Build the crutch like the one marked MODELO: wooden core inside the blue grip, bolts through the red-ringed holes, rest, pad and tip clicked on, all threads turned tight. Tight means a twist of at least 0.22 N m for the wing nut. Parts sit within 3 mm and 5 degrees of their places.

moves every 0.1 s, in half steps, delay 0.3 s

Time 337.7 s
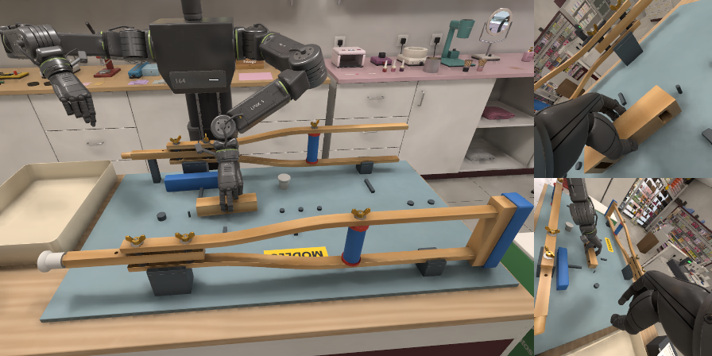C534 R388571424500600500576500435009t512524604i513554605m506536563r492534556l482533550e317536491 L471626410500600500485500599031t513482604i522439605m504439605r492466549l482467544e528550466

L501360503e512428515
L501354503t507452471r500499499l500499500e510422519
L501354503e504422518
L501354503t507452472m500525489e498412523
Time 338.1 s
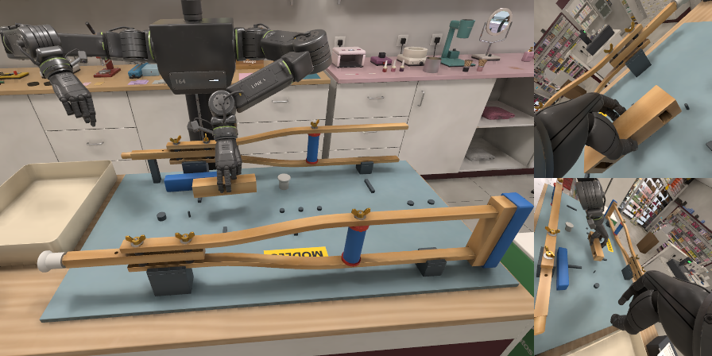C534 R388571424501600500576500435009t512524604i513554605m506536563r492534556l482533550e317536491 L471608410500600500485500599031t513482604i522439605m504439605r491465548l482465543e531540468

L499352504e490398528
L501352504e483392534
L513358505497496503500e492398546
L538368507491492507500e516424557
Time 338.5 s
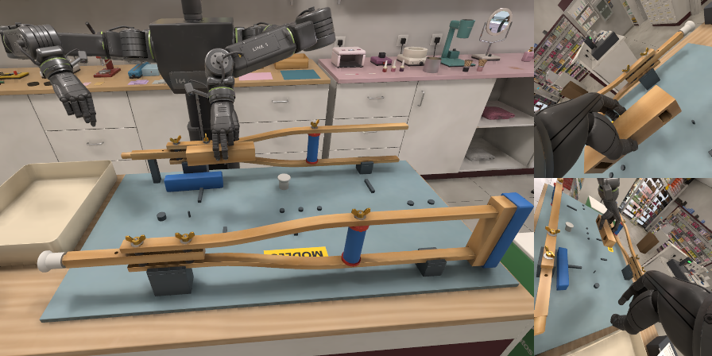C534 R388571424500600500576500435009t512524604i513554605m506536563r492534556l482533550e317536491 L471584410500600500485500599031t513482604i522439605m504439605r492464547l482465543e533527471

L572398511483484513500e550462567
L605438515476480519500t506453473i495527490m501524489e583504577
L627474519470474523500e599536585
L635492520468472524500e604562589
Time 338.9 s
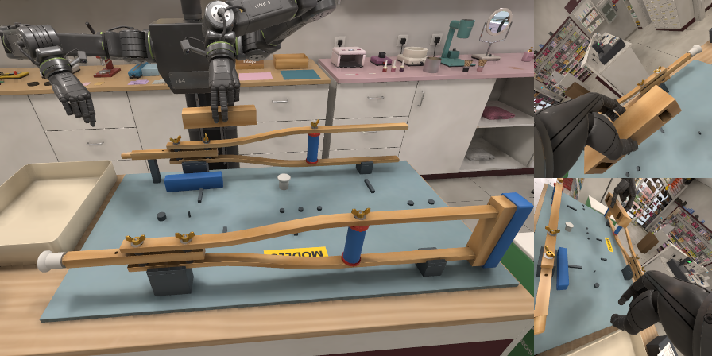C534 R387571424501600500576500435009t512524604i513554605m506536563r492534556l482533550e317536491 L474560410498600497482502598031t513482604i522439605m503439605r492464547l482465543e532510479

L635500521467472526500e594574592
L633502521468472524500
L633502521468472524500t508454474m498523490
L633502521468472524500t508454475i494526490
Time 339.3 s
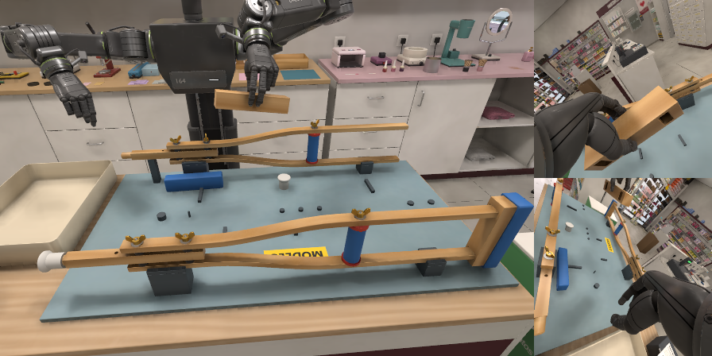C534 R388571424501600500576500435009t512524604i513554605m506536563r492534556l482533550e317536491 L494555412486597479467515593031t512483604i523439605m506438605r492464547l482465543e547513493

L632502523468472524500m498523491
L633502525468472524500t508454475i496526491
L632502529468472524500t508452471i500527490m499524489
L631502537468472524500t506451470
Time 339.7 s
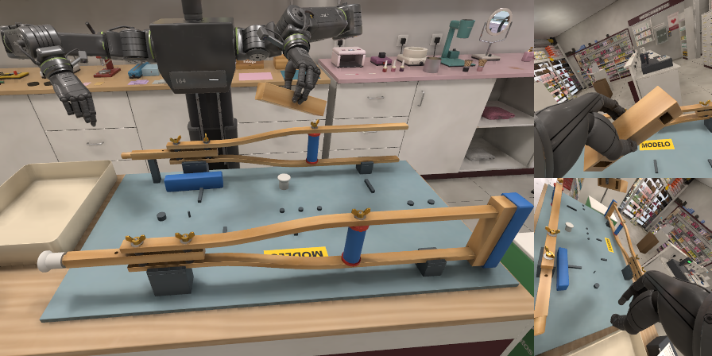C534 R388571424501600500576500435009t512524604i513554605m506536563r492534556l482533550e317536491 L517555414477588458450526582031t512483604i518439605m506439605r492464547l482465543e561527510

L628502545468470524500i501528489
L628502551467470526500t501452471
L627502555467472526500t499452471e491568590
L625502560467472526500e484568584
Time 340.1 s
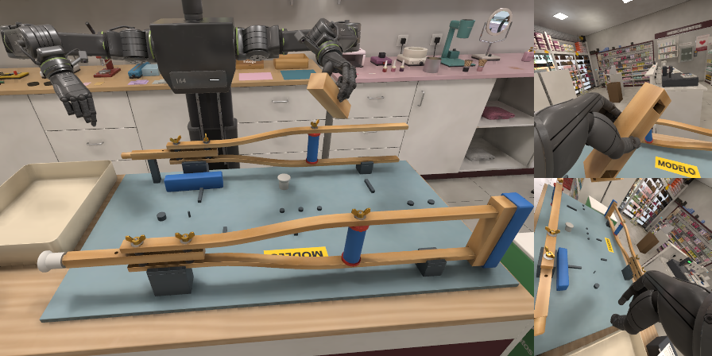C534 R388571424500600500576500435009t512524604i513554605m506536563r492534556l482533550e317536490 L540555418473574439433531567030t519482604i513438605m502441604r492464547l482465543e567541527

L623502566468472524500t497453471i505529489e479570582
L621504572468472524500t496453471i505530489e473566573
L621504578468472524500e469564567
L617504581470472525500t498452472i501529489m502523489e467562562
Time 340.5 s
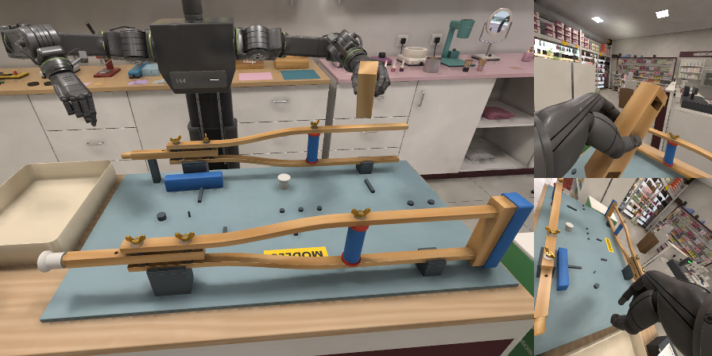C534 R388571424500600500576500435009t512524604i513554605m506536563r492534556l482533550e317536490 L562555427474557422418530549029t521481604i512438605m501442604r492464547l482465543e566553544

L616504585470472523500
L616502585470472523500
L616502585468472523500m500527488
L615502582468472524500
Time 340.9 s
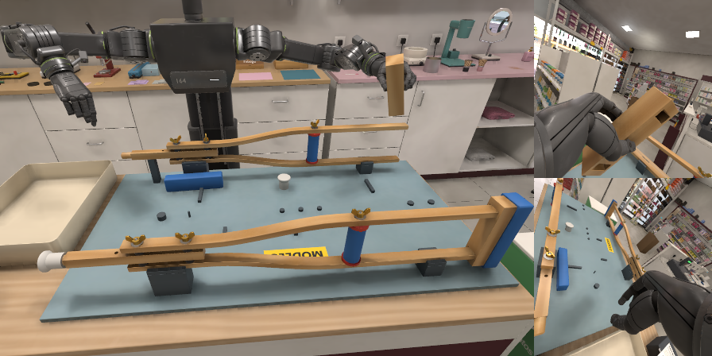C534 R388571424500600500576500435009t512524604i513554605m506536563r492534556l482533550e317536490 L583555439481538409408524530031t508482603i514438605m504438605r492464547l482465543e561564556

L615504582468472524500t519454475i502526490e474546512
L615506582468472524500t524456477i500523491m496525489e478544503
L605526574473474522500t527459480i500520492m495523490e480544497
L587558564476478519500t528461483i499517493m494522491e477550492
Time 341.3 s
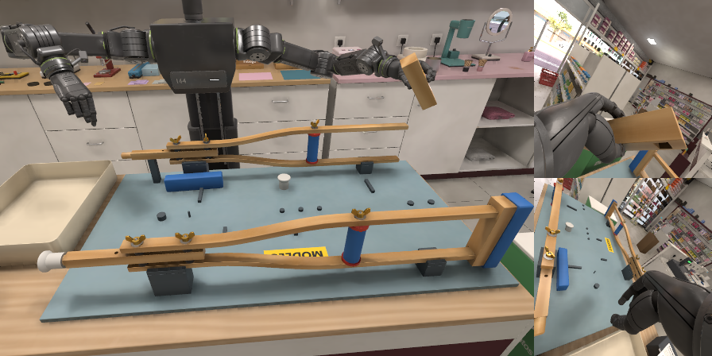C534 R388571424500600500576500435009t512524604i513554605m506536563r492534556l482533550e317536490 L603555452492519402402515511026t493479600i517442605m509438605r492464547l482465543e556572563

L562594546483484513500t527463485i499516495e474556489
L533620525t522463485i497516495m495522491e469560486
L513634511497496503500t514461483i497519494m496521491e468560484
L501640503t507459481i497522493
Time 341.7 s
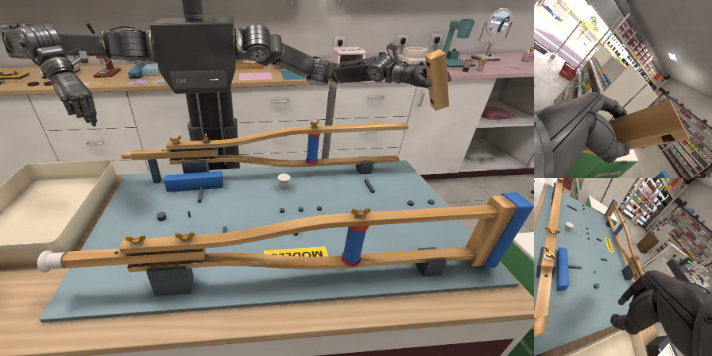C534 R388571424500600500576500435009t512524604i513554605m506536563r492534556l482533550e317536490 L621561464505503400400502495030t504482603i521441605m509438605r492464547l482465543e552578564

L497640501t503455477i497525491m498520491
L496638501t502452473i497527489m499521490
L495628502t502451472m500522490
L495610502i499528489
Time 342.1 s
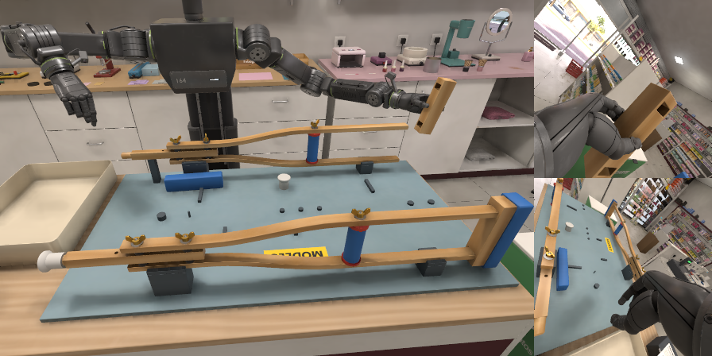C534 R388571424500600500576500435009t512524604i513554605m506536563r492534556l482533550e317536490 L625584466507500400400500493031t519483604i520439606m505441605r492464547l482465543e547588561

L487578502t501451471i500529489
L472544500
L458518499t500450471i496527490m497523489
L451502499t505453474i490522492
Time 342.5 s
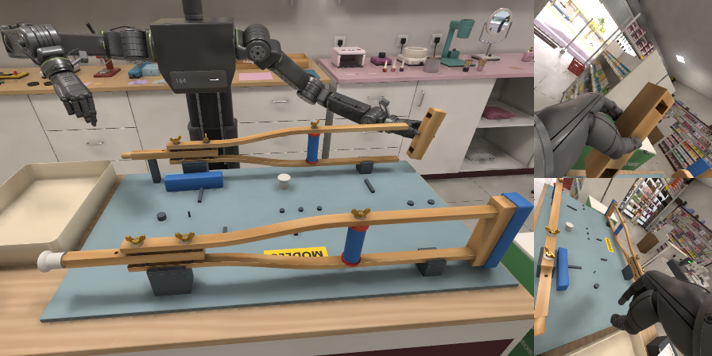C534 R388571424500600500576500435009t512524604i513554605m506536563r492534556l482533550e317536490 L624605466507500400400500493030t520483604i518439605m507441605r492464547l482465543e543595557

L458498499t511459481i491518494m493523490
Lt514463484i496518494m492522491
Lt514464485i496517494m493521491
L497498501i497519494m497520492
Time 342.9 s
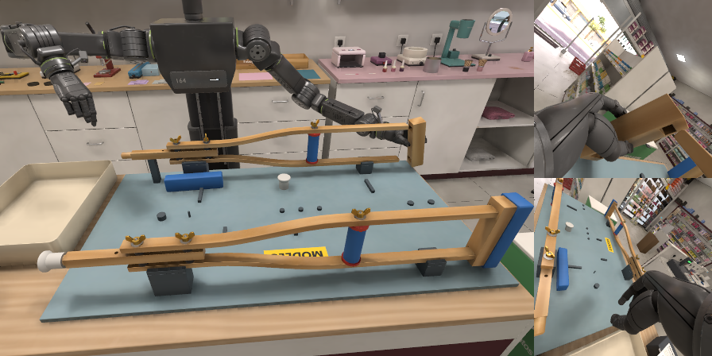C534 R388571424500600500576500435009t512524604i513554605m506536563r492534556l482533550e317536490 L618609466508500400400500492030t506482603i523441605m512438605r492464547l482465543e538600557

Lt506455477i497524491m500521491
Lt504451472i497528489m500522489
Lt503451471m500522489
hold
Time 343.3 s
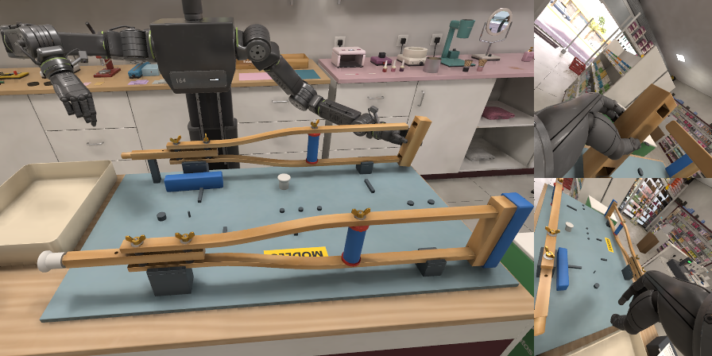C534 R388571424500600500576500435009t512524604i513554605m506536563r492534556l482533550e317536490 L616609465507500400400500493031t518483604i520438605m504440605r492464547l482465543e536602558

L497498501t502451471i496528489m502522490
L496498501
hold
Lm496524489
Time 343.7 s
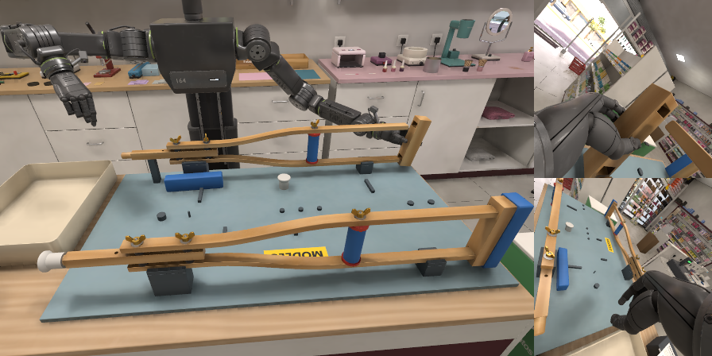C534 R388571424500600500576500435009t512524604i513554605m506536563r492534556l482533550e317536490 L616609465507500400400500493031t518483604i521439605m504441604r492464547l482465543e536602558

hold
Lt506452472i496526490
hold
Lt506451471i498528489
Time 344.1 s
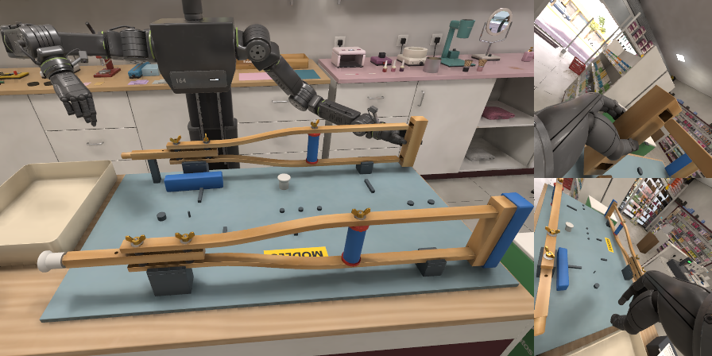C534 R388571424500600500576500435009t512524604i513554605m506536563r492534556l482533550e317536490 L615609465507500400400500493031t514483604i520439605m506439605r492464547l482465543e536602558

L494498504499500497500
L490500505498498493500
L483500505499498491500t503451471i504529489m502523489e490506505
L484500503499498491500e497500508
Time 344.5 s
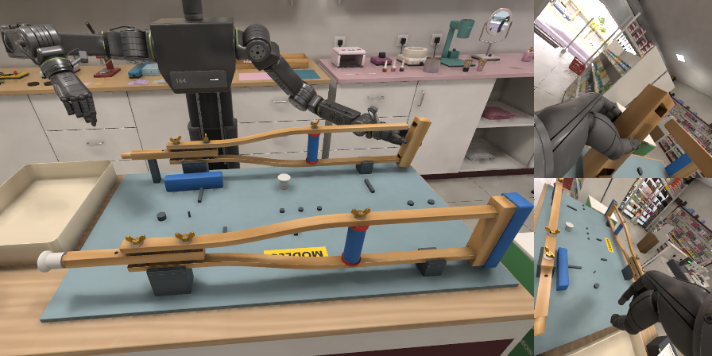C534 R388571424500600500576500435009t512524604i513554605m506536563r492534556l482533550e317536490 L615609465507500400400500493030t516483604i513439605m503440605r492464547l482465543e536602558

Le503494510
Lt504452473i494524492m496525488
L499500504t507455477i492519494m494525489
Lt507458480i492518494m493523490
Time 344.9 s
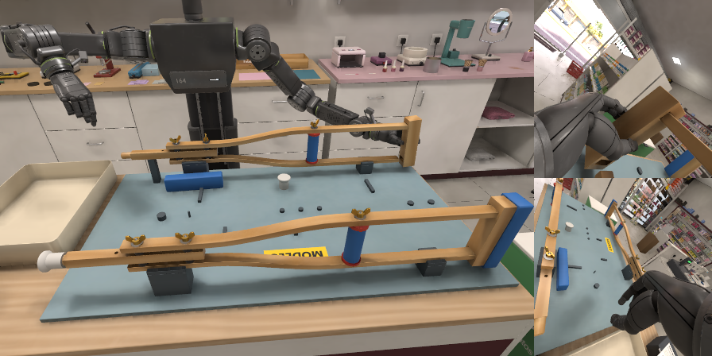C534 R388571424500600500576500435009t512524604i513554605m506536563r492534556l482533550e317536490 L613609466508499400400505492031t511483604i525441605m510438605r492464547l482465543e534603558

Lt507461482
Lt508461483m494522491
Lt508460482
L501498503499498502500t509454476i497524492m498524489
